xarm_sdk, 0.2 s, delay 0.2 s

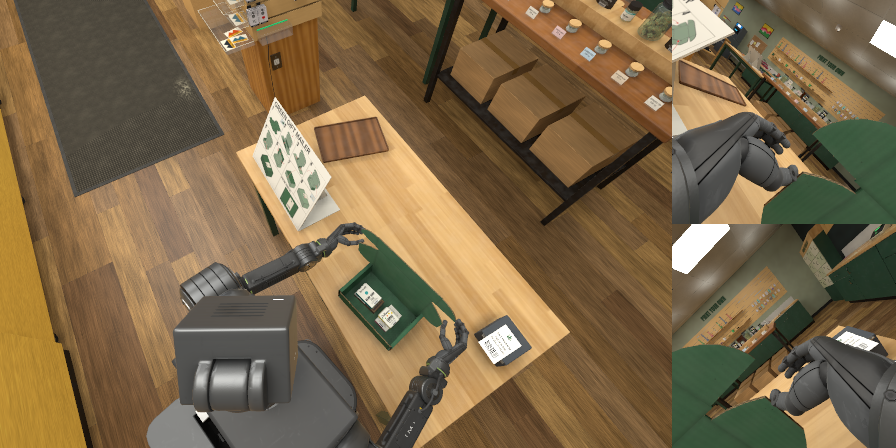R 502 -186 193, 68 72 -11, 73 -69 0, 25, tips 12 25 103, 17 62 105, 3 62 105, -11 62 102, -23 64 92. L 510 189 192, 65 -76 -11, -76 -65 0, 25, tips 12 -25 103, 18 -62 105, 3 -62 105, -10 -63 102, -23 -64 92. Base. Camera 119 -78 1219, 31 31 -90, 72 -69 1
right.set_servo_cartesian([501.7, -186.0, 192.8, -179.0, -83.8, 45.8])
right.set_gripper_position(264)
right.move_thumb(11.7, 24.6, 102.9)
right.move_index(17.5, 62.5, 105.0)
right.move_middle(3.4, 61.9, 105.0)
right.move_ring(-10.7, 62.5, 101.8)
right.move_little(-22.7, 64.0, 91.9)
left.set_servo_cartesian([509.7, 189.1, 192.1, -178.9, -83.9, -50.6])
left.set_gripper_position(262)
left.move_thumb(12.0, -24.7, 103.0)
left.move_index(17.7, -62.3, 105.4)
left.move_middle(3.3, -62.1, 105.2)
left.move_ring(-10.2, -63.1, 102.1)
left.move_little(-23.2, -64.2, 91.7)
base.move(0.0, 0.0, 0.0)

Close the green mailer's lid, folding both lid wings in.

right.set_servo_cartesian([478.4, -151.7, 193.3, -179.4, -83.9, 50.3])
right.set_gripper_position(414)
right.move_thumb(13.3, 10.6, 104.8)
right.move_index(17.4, 62.5, 105.0)
right.move_ring(-10.8, 62.3, 101.8)
right.move_little(-22.8, 63.9, 91.9)
left.set_servo_cartesian([484.8, 157.0, 192.6, -179.0, -83.8, -54.5])
left.set_gripper_position(417)
left.move_thumb(12.9, -10.3, 105.1)
left.move_index(17.7, -62.9, 105.4)
left.move_middle(3.3, -62.0, 105.2)
left.move_ring(-10.2, -62.9, 102.1)
left.move_little(-23.2, -64.0, 91.7)
base.move(0.1, -0.2, 0.0)
